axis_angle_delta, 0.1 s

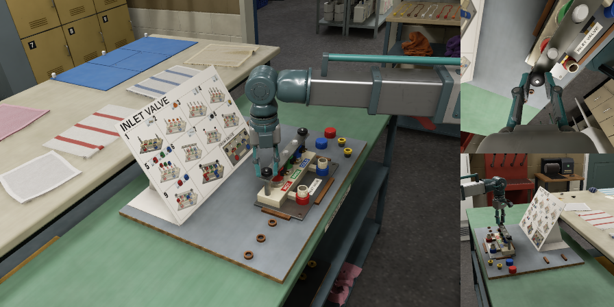R 681 227 131, 0 0 -100, -85 -53 0, 27. Camera 288 939 709, 48 -69 -54, -85 -52 -9

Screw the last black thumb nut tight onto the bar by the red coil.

position: 0.0 0.0 -0.2; rotation: 0.00 0.00 -1.00 40.0; gripper: 1.7
